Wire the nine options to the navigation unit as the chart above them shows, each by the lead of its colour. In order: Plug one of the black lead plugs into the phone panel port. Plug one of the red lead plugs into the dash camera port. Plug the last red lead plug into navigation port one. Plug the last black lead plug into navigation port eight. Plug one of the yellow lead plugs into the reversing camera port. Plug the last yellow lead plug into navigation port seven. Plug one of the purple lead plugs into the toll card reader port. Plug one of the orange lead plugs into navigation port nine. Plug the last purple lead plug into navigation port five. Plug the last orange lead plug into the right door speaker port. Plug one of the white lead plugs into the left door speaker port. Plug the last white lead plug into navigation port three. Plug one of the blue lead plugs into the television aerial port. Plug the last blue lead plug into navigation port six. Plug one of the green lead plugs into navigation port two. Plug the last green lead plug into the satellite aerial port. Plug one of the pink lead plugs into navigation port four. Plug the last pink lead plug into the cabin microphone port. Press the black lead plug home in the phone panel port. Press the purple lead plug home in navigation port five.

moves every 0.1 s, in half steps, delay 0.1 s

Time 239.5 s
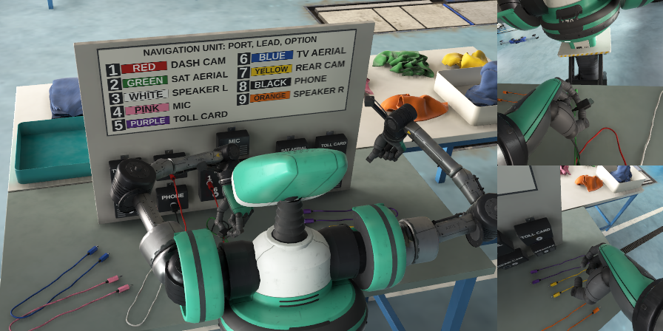C535 R596752624458591500556526579012t517528606i518566607m506543575r490540566l479539560e649734541 L493781576470592475437500577006t519468607i518440608m507455562r490457556l478458550e438722551

L527500507500554500500t499492496i502509495
L528500505500554500500m500500501
L528498505500554500500
L527498507500554500500e555488512
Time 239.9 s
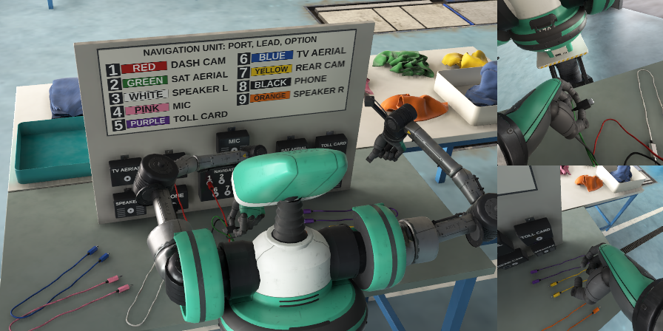C535 R596752624458591500556526579012t517528606i518566607m506543575r490540566l479539560e649734541 L498781578463592489472500596006t519468607i518439608m507455562r490456555l478457550e450722557

L527498507500554500500e556474506
L525498506502554500500e554476506
L526498504502554500500e544490505
L526500504500554500500
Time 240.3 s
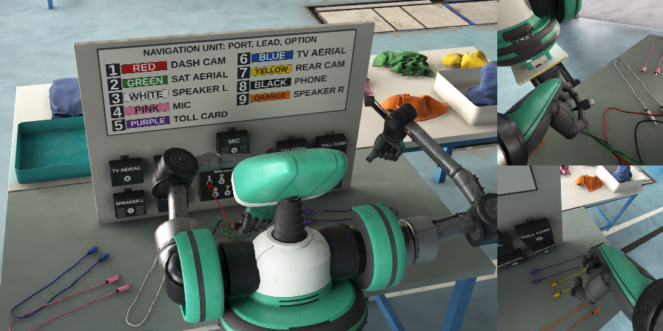C535 R596752624458591500556526579012t517528606i518566607m506543575r490540566l479539560e649734540 L503781580461592504511500599006t518468607i518439608m507455562r490456555l478457550e462719559

L525500506500554500500
L525500506500554500500
L522498510500554500500
L521500516500554500500
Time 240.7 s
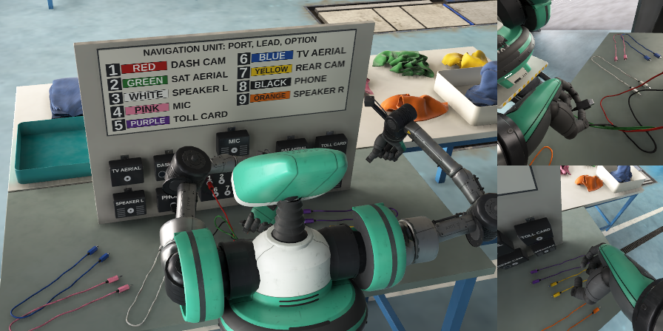C535 R596752624458591500556526579012t517528606i518566607m506543575r490540566l479539560e649734540 L509782582466592519549500587006t518468607i518439608m507455562r490456555l478457550e469718560

L513506530500554500500
L506514549500554500500e503512503
L496522573502554500500t500491495i502511494r500501501l501501501e492532508
L486530596502554500500t500489494i502512493e481546510
